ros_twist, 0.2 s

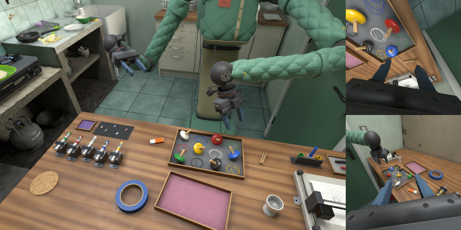R 668 -404 276, 62 74 -27, 78 -61 14, 57. L 786 17 143, 23 37 -90, -65 75 14, 60. Camera 1385 -135 692, -74 -12 -67, -16 99 -1

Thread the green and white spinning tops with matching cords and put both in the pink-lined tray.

right_twist: {linear: {x: 0.117, y: 0.089, z: -0.077}, angular: {x: -0.50, y: 0.05, z: 0.48}}
right_gripper: {position: 0.057}
left_twist: {linear: {x: -0.003, y: 0.000, z: -0.013}, angular: {x: 0.18, y: 0.27, z: -0.61}}
left_gripper: {position: 0.060}
